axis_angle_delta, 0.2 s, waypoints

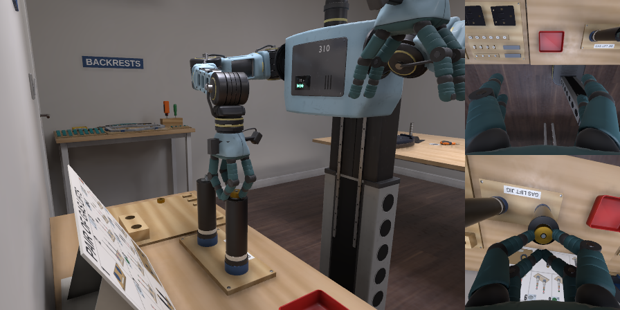R 436 80 195, 0 0 -100, -17 98 0, 19, tips 18 -16 130, 19 19 130, -19 3 131, -19 -6 130. L 321 371 412, 0 0 -100, 0 -100 0, 112, tips 19 66 131, 19 -66 131, -19 -66 131, -19 66 131. Base. Camera 758 632 416, -50 -84 -21, -86 51 0

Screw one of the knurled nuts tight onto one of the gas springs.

right position: 0.0 0.0 0.0; rotation: -0.10 0.05 -0.99 1.0; gripper: 0.4; thumb: 0.1 2.4 -1.2; index: -0.2 -3.9 -2.4; middle: 0.0 -3.6 -2.9; ring: 0.0 3.5 -2.7
left position: 0.0 0.0 0.0
base: 0.0 0.0 0.0
